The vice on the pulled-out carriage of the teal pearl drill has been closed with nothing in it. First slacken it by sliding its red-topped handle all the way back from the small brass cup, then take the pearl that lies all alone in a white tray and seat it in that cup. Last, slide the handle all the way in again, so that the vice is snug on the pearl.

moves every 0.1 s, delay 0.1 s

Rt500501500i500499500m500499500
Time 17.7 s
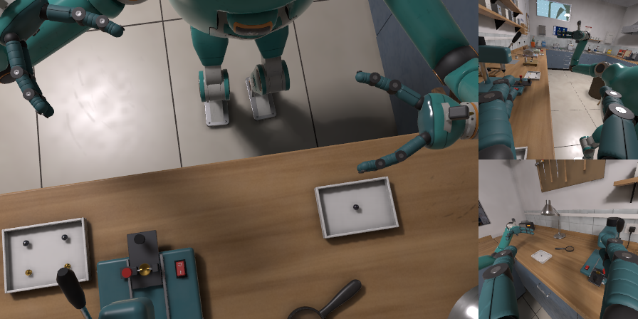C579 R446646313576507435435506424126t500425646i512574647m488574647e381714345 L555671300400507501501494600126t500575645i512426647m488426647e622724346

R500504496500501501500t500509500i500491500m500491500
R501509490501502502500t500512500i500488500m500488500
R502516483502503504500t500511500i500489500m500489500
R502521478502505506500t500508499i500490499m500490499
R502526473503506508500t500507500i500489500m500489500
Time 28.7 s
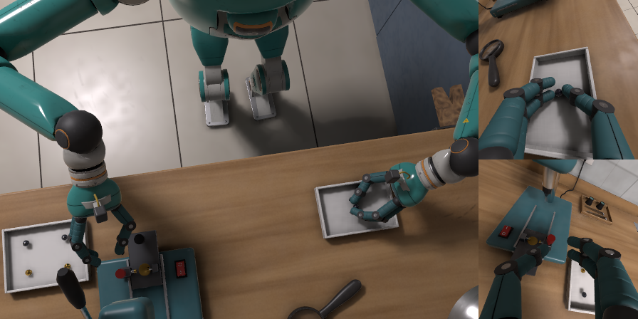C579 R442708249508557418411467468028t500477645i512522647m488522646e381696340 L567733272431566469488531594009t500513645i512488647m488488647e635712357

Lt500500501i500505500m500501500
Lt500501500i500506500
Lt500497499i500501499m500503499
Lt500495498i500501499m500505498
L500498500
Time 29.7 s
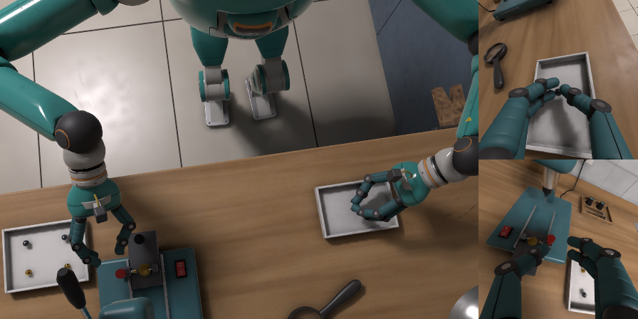C579 R442708249508557418411467468028t500477645i512522647m488522646e381696340 L567730272431566469488531594003t500511646i512494646m488488647e635711356

L500493500
hold
hold
L499491499
L497481499
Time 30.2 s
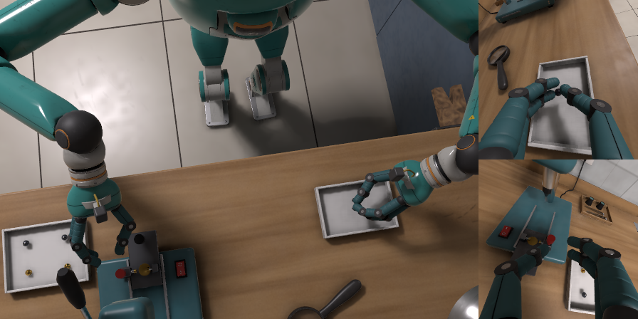C579 R442708249508557418411467468028t500477645i512522647m488522646e381696340 L567727272431566469488531594003t500511646i512494646m488489647e635710355

L491474497499500500500
L481471495
L468475491500500501500
L458482488500500501500
L452490487499500501500
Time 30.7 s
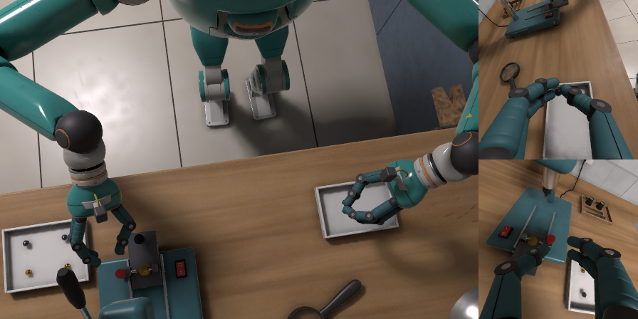C579 R442708249508557418411467468028t500477645i512522647m488522646e381696340 L556713268431565469488532594003t500511646i512494646m488489647e632705348

L449495487499500502500
L449498487499500502500
L449498486
L449498486498499502500
L449498487
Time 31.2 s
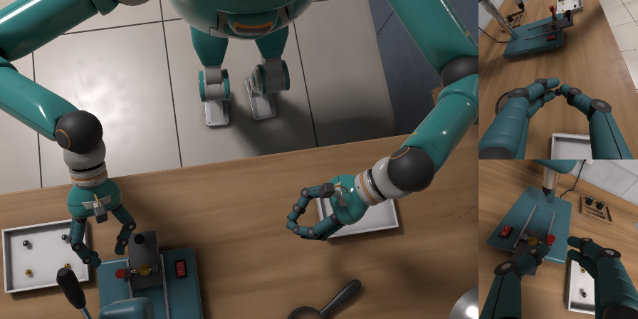C579 R442708249508557418411467468028t500477645i512522647m488522646e381696340 L528711261429563468487533594003t500511646i512494646m488489647e616704333

L450498487499500502500
L450498486499500502500
L450499486
L449498487498499501500
L449498487
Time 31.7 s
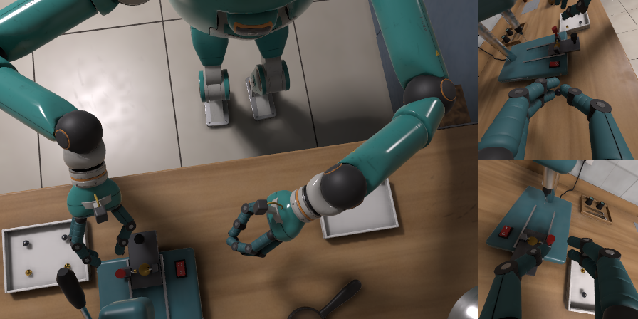C579 R442708249508557418411467468028t500477645i512522647m488522646e381696340 L500710254427560467486534593003t500511646i512494646m488489647e595703321

L450499486499500502500
L452500486499500502500
L455502486
L460504487
L465506488499499501500
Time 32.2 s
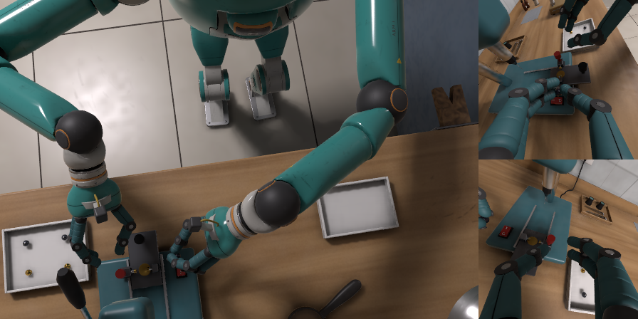C579 R442708249508557418411467468028t500477645i512522647m488522646e381696340 L473710246426558466485534593003t500511646i512494646m488489647e570698316

L472506489
L478507490
L483506492
L488505494
L495503497
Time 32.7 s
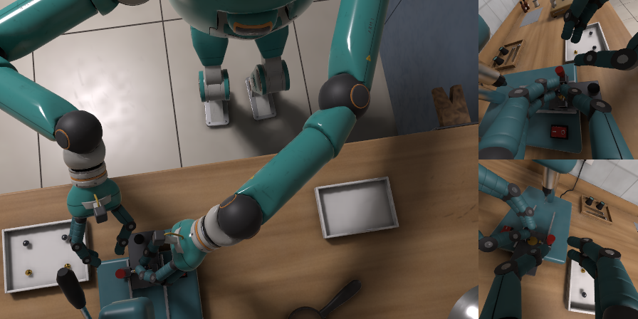C579 R442708249508557418411467468028t500477645i512522647m488522646e381696340 L459714241426558466484535592003t500511646i512494646m488489647e551695317

L499501499
hold
hold
L498505499
L496510498
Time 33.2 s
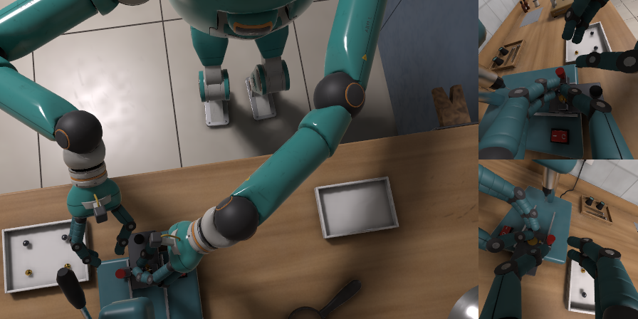C579 R442708249508557418411467468028t500477645i512522647m488522646e381696340 L459714241426557465484535592003t500511646i512494646m488489647e549694317

L495513499
L496514499
L498514499
L499512500
L500509500
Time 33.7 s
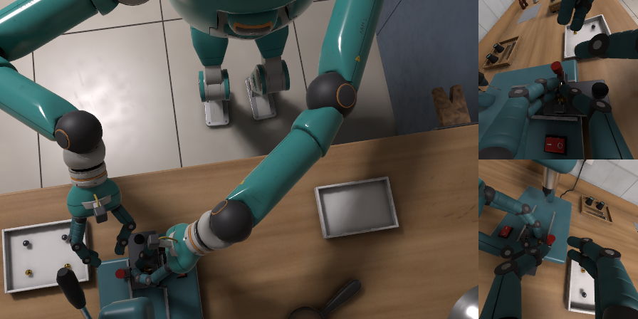C579 R442708249508557418411467468028t500477645i512522647m488522646e381696340 L457722240426557465484535592003t500511646i512494646m488489647e546697319

L500505500
L500503500
Lt500498499m500504499
Lt500499500m500501500
Lt500501500i500499500m500499500
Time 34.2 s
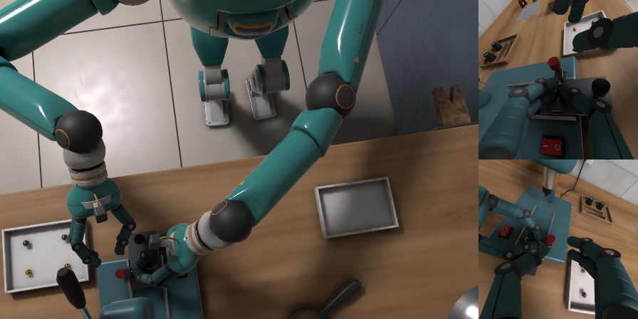C579 R442708249508557418411467468028t500477645i512522647m488522646e381696340 L457724240426557465484535592003t500511646i512494646m488488647e546698319

Lt500502500i500497500m500498500
Lt500504500i500496500m500497500
Lt500505500i500495500m500496500
Lt500506500i500493500m500496499
Lt500505500m500498499
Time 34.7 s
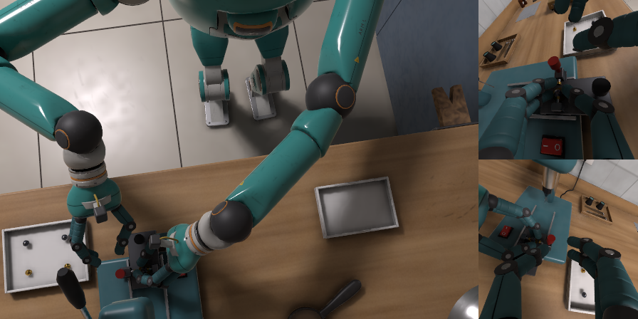C579 R442708249508557418411467468028t500477645i512522647m488522646e381696340 L457724240426558465484535592011t500515646i512489646m488485648e546698319

Lt500504500i500496501
Lt500501500
L500499500t500499500m500501500
L500494500
L501487501
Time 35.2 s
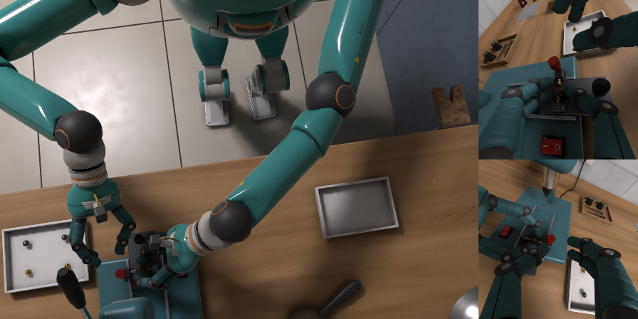C579 R442708249508557418411467468028t500477645i512522647m488522646e381696340 L457724240426558465484535592017t500518645i512484647m488484647e546698319

L504480503
L509476507
L519476513
L528479520t500504500i500496500m500496500
L532481523t500512500i500488500m500488500
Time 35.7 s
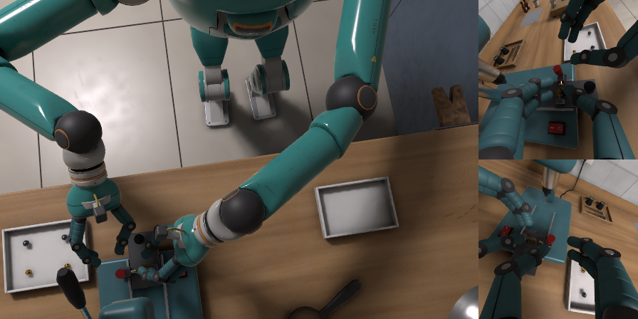C579 R442708249508557418411467468028t500477645i512522647m488522646e381696340 L463712244426558465484535592016t500517645i512484647m488484647e555695316

L531483524
L528484521
L525486518
L521488515
L517491513
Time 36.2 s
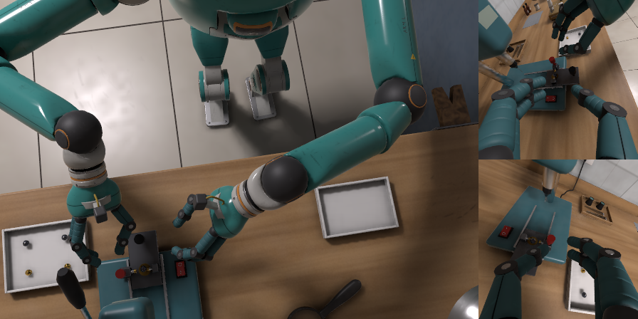C579 R442708249508557418411467468028t500477645i512522647m488522646e381696340 L479703256426557464483536592039t500529645i512473647m488473647e578696316

L513493510
L509495507e508503502
L505497503
hold
hold
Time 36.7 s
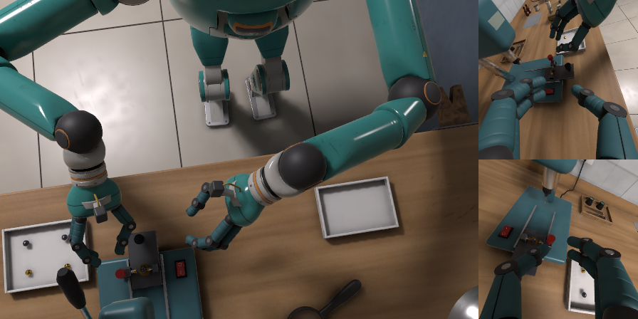C579 R442708249508557418411467468028t500477645i512522647m488522646e381696340 L484700260426557465484535592040t500529645i512473647m488472647e585696317

hold
R504504496i500499500
R508508492t500504499i500497499m500497499
R509512488t500499500i500499500m500500501
R508513486t500503499i500498499m500498499
R507513486t500499500i500500501m500500501
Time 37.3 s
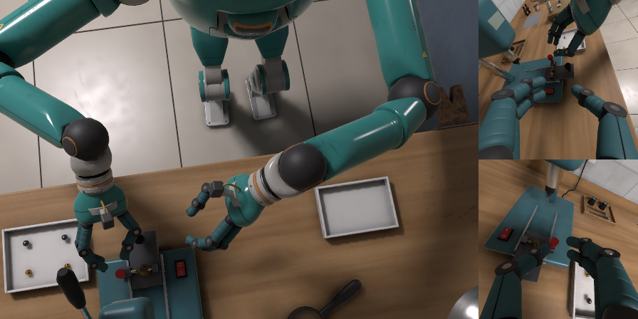C579 R445711246508557418411467468024t500479645i512520646m488521646e383700336 L484700259426558465484535592040t500529645i512473647m488472647e585696317

R505512488t500500501
R503509491
R501507493
R500504496
hold
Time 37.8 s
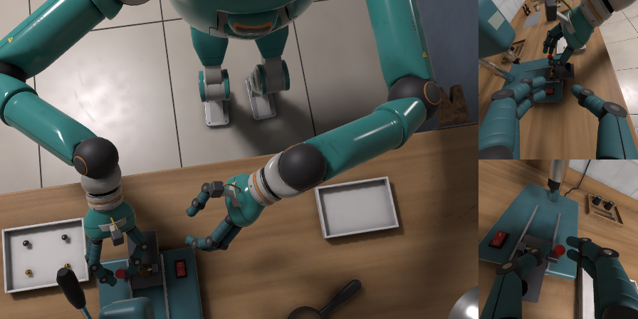C579 R447717239508557418411467468025t500478646i512520647m488521647e387705332 L484700260426558465484535592040t500529645i512473647m488472647e585696317

hold
Rt500505500i500494500m500495500
Rt500506500m500494500
Ri500493499m500494499
Rt500506499i500494499m500494499
Rt500503499i500497499m500497499
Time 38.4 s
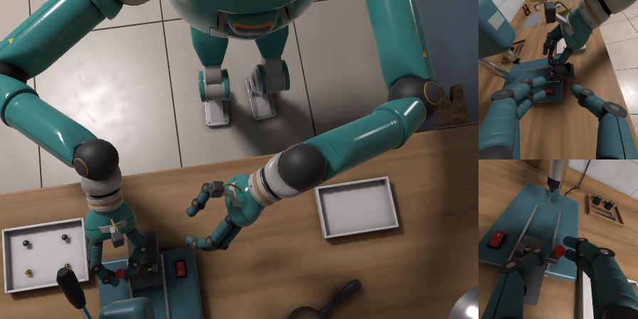C579 R447717239508557418411467468015t500483646i512515647m488516647e387705332 L484700259426558465484535592040t500529645i512473647m488472647e585696317

Rt500507497i500495498m500494498
Rt500510495i500493497m500491496
hold
Rt500510496i500495498m500489496
R503499501i500497499
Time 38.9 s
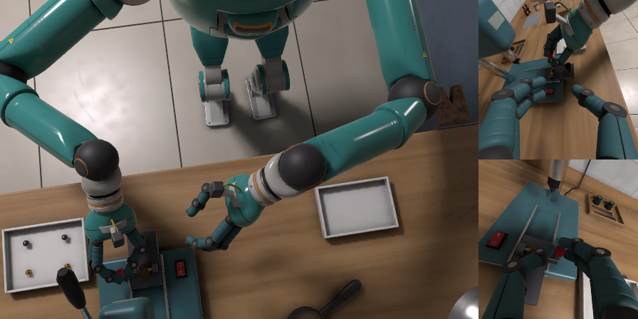C579 R447718239508557418411467468007t500487644i512507644m488515646e387705332 L484700259426558465484535592040t500529645i512473647m488472647e585696317

R506499501t500510496
R509499502i500498499m500487495
R511499502i500498499m500484494
R511499502t500508496i500498499m500483493
R510499501t500508497m500483494
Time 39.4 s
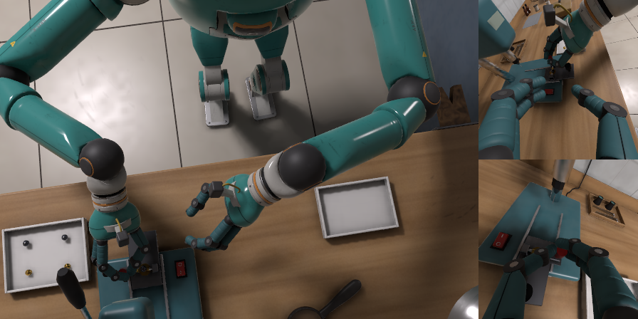C579 R449718239507557418411467469004t500490644i512504643m488517647e389706330 L484700259426558465484535592040t500529645i512473647m488472647e585696317

R507499501t500507497
Rm500486495
Rt500506498i500500501
Rt500505498i500501501
Rt500503499m500489497
R500499500t500501499i500500499m500496499
R497499500t500499500i500500499m500501500
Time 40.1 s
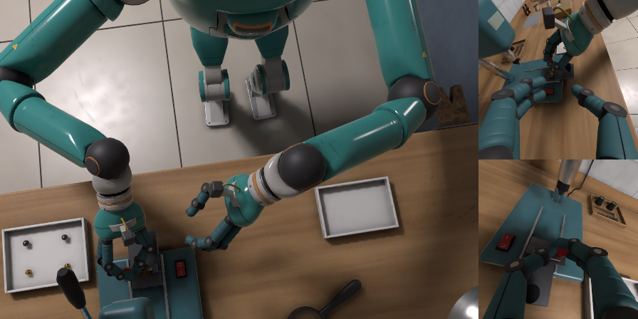C579 R451718240507557418411467469003t500490644i512503643m488518647e390706329 L484700259426558465484535592040t500529645i512473647m488472647e585696317

R497499499t500498500i500502500m500502500
R498499500t500501499i500501500m500501500
R498495506t500500499i500502500m500501500
R498489512t500495500i500509501m500506500
R497483518t500490500i500514502m500505499
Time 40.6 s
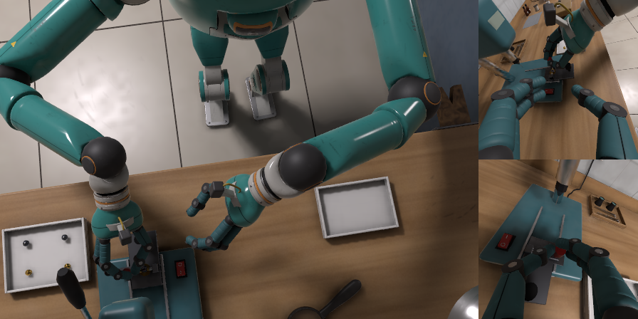C579 R450716241508557418411467468008t500487644i512504642m488519648e388705331 L484700259426558465484535592040t500529645i512473647m488472647e585696317

R497478524t500493501i500511503m500500499
R497473528t500489501i500516503m500505499e489483511
R497471531t500484501i500521502m500513500
R497473530t500478500i500525501m500521500
R497475526
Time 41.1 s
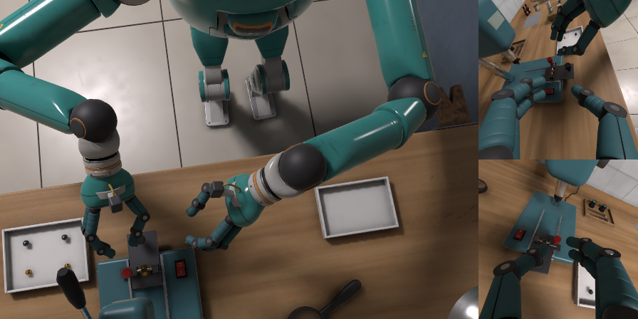C579 R448704254508557418411467468034t500473645i512524646m488526647e383696336 L484700259426558465484535592040t500529645i512473647m488472647e585696317

R497479521
R497483518t500496500i500505500
R498487514
R499491509
R500495504
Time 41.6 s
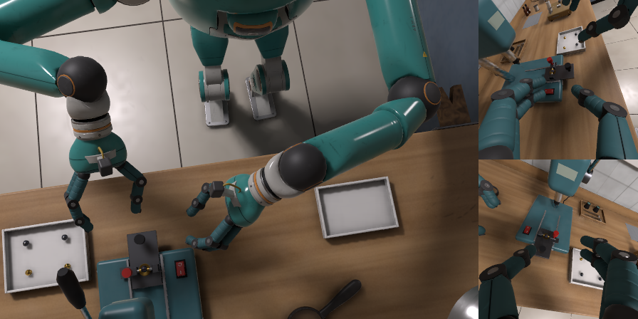C579 R447693266508557418411467468069t500457645i512542646m488543647e379687342 L484700260426557465484535592040t500529645i512473647m488472647e585696317

hold
R500500500
hold
hold
R500500500
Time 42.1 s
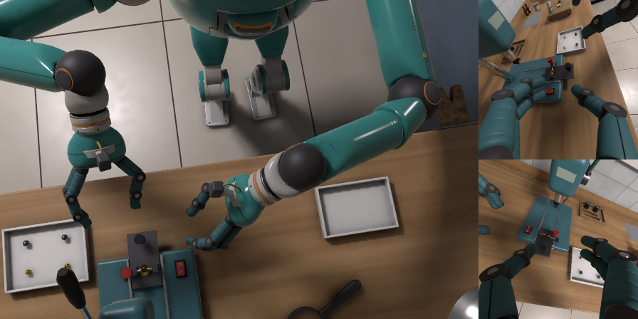C579 R447692267508557418411467468070t500456645i512543646m488543647e379686343 L484700260426558465484535592040t500529645i512473647m488472647e585696317

hold
hold
hold
hold
hold
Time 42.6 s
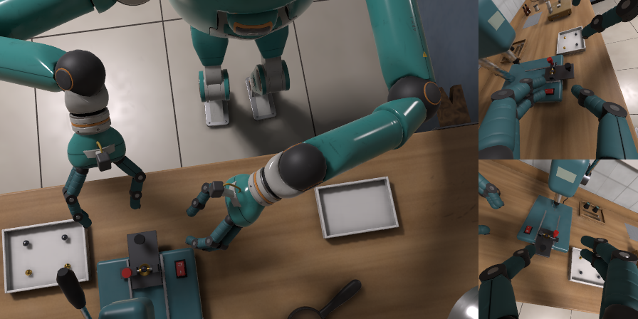C579 R447692267508557418411467468070t500456645i512543646m488543647e379686343 L484700260426558465484535592040t500529645i512473647m488472647e585696317

done
